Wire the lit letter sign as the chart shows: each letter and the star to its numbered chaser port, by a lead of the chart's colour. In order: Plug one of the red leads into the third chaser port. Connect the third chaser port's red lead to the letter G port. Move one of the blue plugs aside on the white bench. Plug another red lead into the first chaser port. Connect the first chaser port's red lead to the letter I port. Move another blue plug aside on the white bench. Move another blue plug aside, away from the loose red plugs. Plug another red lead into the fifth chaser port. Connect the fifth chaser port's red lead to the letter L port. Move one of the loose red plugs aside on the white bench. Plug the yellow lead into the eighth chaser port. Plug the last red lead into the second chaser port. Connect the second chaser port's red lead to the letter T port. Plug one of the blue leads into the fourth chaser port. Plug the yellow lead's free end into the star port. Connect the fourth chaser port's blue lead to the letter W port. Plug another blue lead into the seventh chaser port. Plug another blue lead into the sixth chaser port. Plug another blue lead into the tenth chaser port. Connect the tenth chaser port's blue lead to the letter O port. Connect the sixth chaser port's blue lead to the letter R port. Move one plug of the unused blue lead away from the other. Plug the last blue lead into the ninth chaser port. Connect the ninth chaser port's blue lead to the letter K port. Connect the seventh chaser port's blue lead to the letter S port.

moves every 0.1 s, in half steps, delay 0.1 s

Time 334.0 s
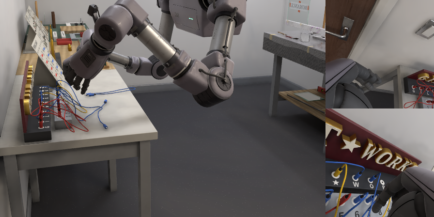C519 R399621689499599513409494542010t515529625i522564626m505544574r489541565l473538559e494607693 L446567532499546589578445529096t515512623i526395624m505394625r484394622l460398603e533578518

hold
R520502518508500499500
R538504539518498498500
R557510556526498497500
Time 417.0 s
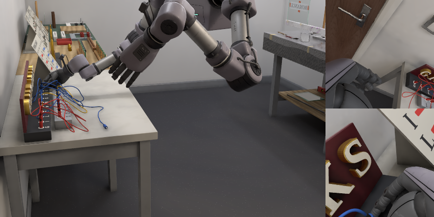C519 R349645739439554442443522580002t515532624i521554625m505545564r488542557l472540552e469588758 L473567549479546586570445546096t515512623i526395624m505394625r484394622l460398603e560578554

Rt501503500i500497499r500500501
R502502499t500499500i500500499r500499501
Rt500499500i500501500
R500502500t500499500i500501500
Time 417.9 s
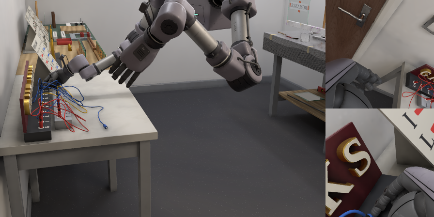C519 R350645739439555442444522580007t514529624i521557626m505545563r488542557l472540551e469589758 L473567549479546586570445546096t515512623i526395624m505394625r484394622l460398603e560578554

R498486501501500497500t501501500i501504500m500499506r500499505l500499504
R496474500512500485500t501502500m500498507r500499505l501498505
R494468496521500469500m500500506r500499505l500499505
R497470491520498463500t500503500m500500504
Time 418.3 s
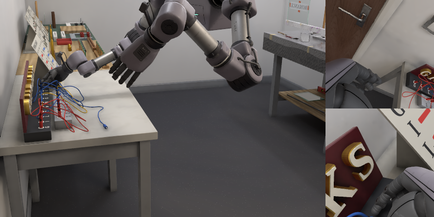C519 R349641739443562445445521581007t515530624i522560626m505543570r489541562l473538556e468587760 L473567549479546586570445546096t515512623i526395624m505394625r484394622l460398603e560578554

R499484492513498476500t500502500
Rr500500501l500500501
R502502499501500497500m500500501r500500501
Rr500500501
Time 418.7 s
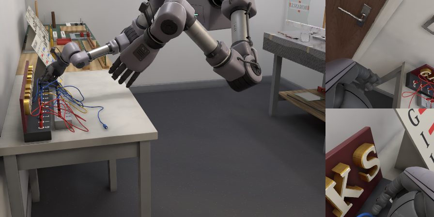C519 R349639738453573450448523582005t515532624i522561626m505544573r489540564l473538558e464584761 L473567549479546586570445546096t515512623i526395624m505394625r484394622l460398603e560578554

Rm500500501r500500501l500500501
hold
Rt500501500i500499500
R498498501t500504500i499495500
R496496501t501505498i500494498
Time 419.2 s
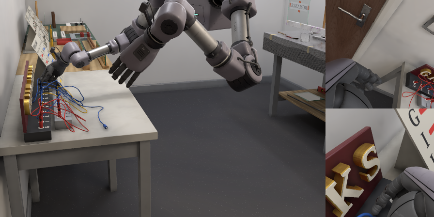C519 R349639738453573450448523582004t515533624i522560626m505543574r489540566l473538560e464584761 L473567549479546586570445546096t515512623i526395624m505394625r484394622l460398603e560578554

R496498501t500501500i500499500
Rt500502500i500499500
Rt501510497i499489496m500500499r500500499l500500499
R500500500t503523490i498476488m500500497r500500497l500500497
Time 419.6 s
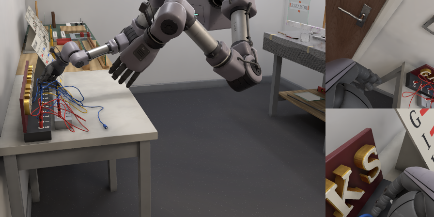C519 R349639738453573450448523582000t515536624i521556625m505543574r489540566l473538560e463584761 L473567549479546586570445546096t515512623i526395624m505394625r484394622l460398603e560578554

R500502500t503527487i498474485
R500506500t503522490i498478488m500500497r500500497l500500498
R503510501t504518492i498480490m500500497r500500497l500500498
R505514502t504509497i499488495m500500497l500500498
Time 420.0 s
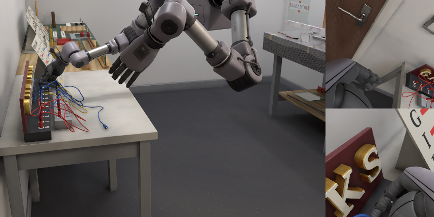C519 R349639738453573450448523582000t512543621i521551624m505544570r489540562l473538556e463584760 L473567549479546586570445546096t515512623i526395624m505394625r484394622l460398603e560578554

R507514502t504504499i500493497m500500497r500500497l500500498
R504514500t503500501i500498499m500500497r500501498l500501498
Rt503501500m500500499r500501499
Rr500501501l500501500
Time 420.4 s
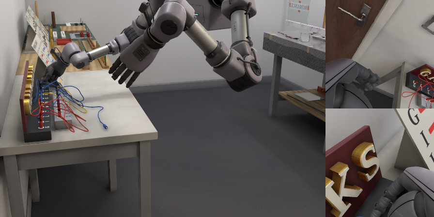C519 R349640738453573450448523582000t515541623i521550623m505544566r488541559l473539554e464584760 L473567549479546586570445546096t515512623i526395624m505394625r484394622l460398603e560578554

hold
hold
R502500499t500501500i500499500m500500501
R502496499t499497501i500503501m500500504r500499503l500499502
R501492497t500493502i501508502m500500506r500499505l500499504
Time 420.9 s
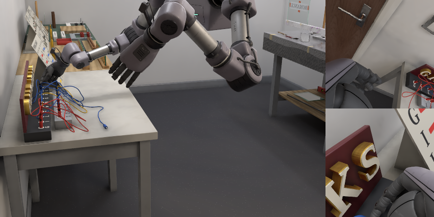C519 R349640738453573450448523582000t516541622i521551624m505544567r488542560l473539554e464584761 L473567549479546586570445546096t515512623i526395624m505394625r484394622l460398603e560578554

R498492494t500491502i501510502m500500506r500499505l500499504
R493496492l500499503
R490500489
R492500490r500500501l500500501
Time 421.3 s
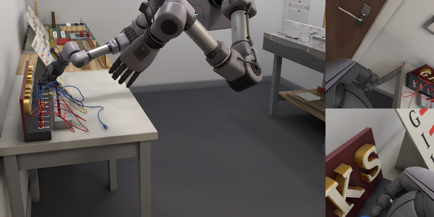C519 R349638737453573450448523582004t515533624i522560626m505543574r489540565l473538558e464584760 L473567549479546586570445546096t515512623i526395624m505394625r484394622l460398603e560578554

hold
hold
hold
hold
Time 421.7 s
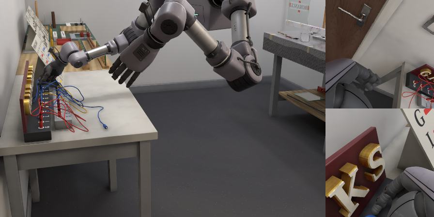C519 R348638736453573450448523582005t515532625i522561626m505543574r489540566l473538559e463585759 L473567549479546586570445546096t515512623i526395624m505394625r484394622l460398603e560578554

hold
R501500502
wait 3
R501500502t500504500i500496500
R501502504t500509498i499491497m500500499r500500499
R501502504t500502500i500498500m500500501r500499500
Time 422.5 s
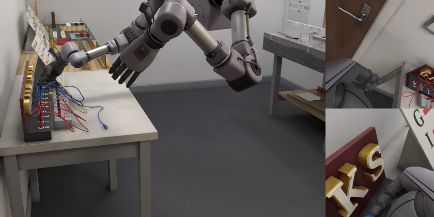C519 R348638736453573450448523582004t515533625i522560626m505543574r489540566l473538559e463585759 L473567549479546586570445546096t515512623i526395624m505394625r484394622l460398603e560578554

Rt500503499i500497499m500500501r500499500
Rt500509497i499491497m500500498r500500498l500500498
Rt502515494i499485493m500500497r500500497
R501502502t501513496i499488495m500500497r500500497l500500497
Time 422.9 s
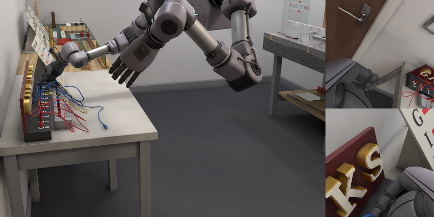C519 R348639737453573450448523582000t515539623i521553624m505544573r489540565l473538558e463584759 L473567549479546586570445546096t515512623i526395624m505394625r484394622l460398603e560578554

R501506504t502510497i499490496m500500497r500500497
R503510503m500500497r500500497l500500498
R505512502t501509497i499492497m500500497r500500497l500500498
R505512502t501507498i499493498m500500497r500500497l500500498
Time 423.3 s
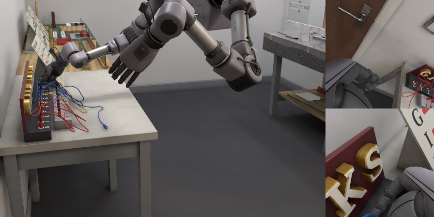C519 R348639737453573450448523582000t515539623i521553624m505544570r489540561l473538556e463585759 L473567549479546586570445546096t515512623i526395624m505394625r484394622l460398603e560578554

Rt501506498i500495498m500500497r500501497l500501498
Rt501504499i500497499m500500497l500501498
Rt500502500i500501500m500501498r500502499
Rt499500500i500502501m500501500r500501501l500501500
R505508502t499499500i500502501m500500502r500500502l500500502
R507510502i500502501m500499504r500499503
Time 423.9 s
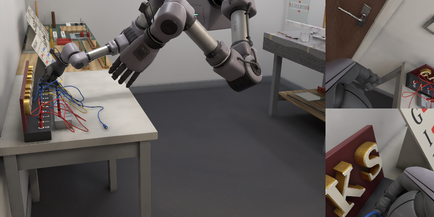C519 R349640737453573450448523582000t516540623i521551624m505544565r488541557l473539553e463585759 L473567549479546586570445546096t515512623i526395624m505394625r484394622l460398603e560578554

R507514502t499499501i500502501m500499504r500499504l500499503
R507516502m500500503
Rt499500500i500503501m500500503r500500503l500499502
Rl500500502
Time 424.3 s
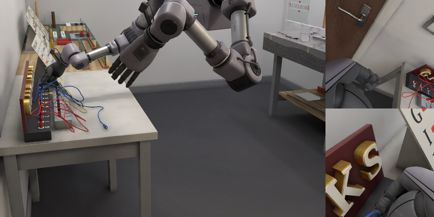C519 R349640737453573450447522582000t516537624i521551624m505543569r489540561l473538556e464585759 L473567549479546586570445546096t515512623i526395624m505394625r484394622l460398603e560578554

R509512501
Rt500501500m500500501r500500501l500500501
hold
Rm500500501
R503502501t499500500i500501500r500500501
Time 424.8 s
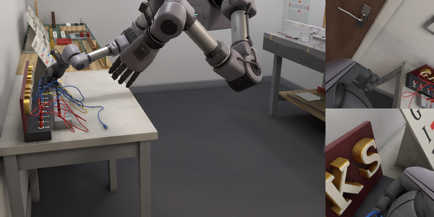C519 R349641737453573450448523582000t515536625i521555625m505543572r489540564l473538558e464585759 L473567549479546586570445546096t515512623i526395624m505394625r484394622l460398603e560578554

R500498500t499498500i500503500m500500501l500500501
R498494501t499497500i500504500m500500502r500500502
R497490499i500504500l500500501
R497488499
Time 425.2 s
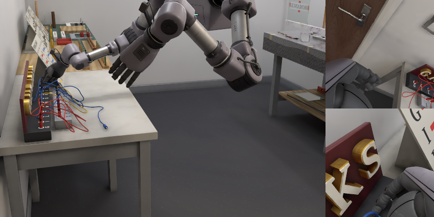C519 R349641737453573450448523582002t515534625i521558626m505543573r489540565l473538559e464585759 L473567549479546586570445546096t515512623i526395624m505394625r484394622l460398603e560578554

R499490498i500501500
R499494498
hold
hold
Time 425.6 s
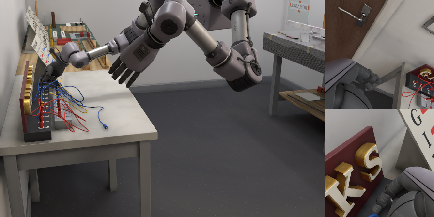C519 R349639737453573450448523582004t515533625i522561626m505543574r489540566l473538559e463584760 L473567549479546586570445546096t515512623i526395624m505394625r484394622l460398603e560578554

hold
R504500505
R507500508
R507500508
hold
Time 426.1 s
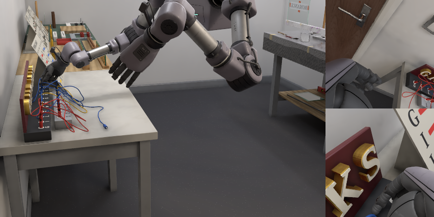C519 R350639738453573450448523582004t515533625i522561626m505543574r489540566l473538559e464584761 L473567549479546586570445546096t515512623i526395624m505394625r484394622l460398603e560578554

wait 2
Rt501503500i500498500
R500500500503500501500
Rt501511497i499491497m500500499r500500499l500500499
R500500500500500500500t500502500i500498500m500501500r500499500l500500501
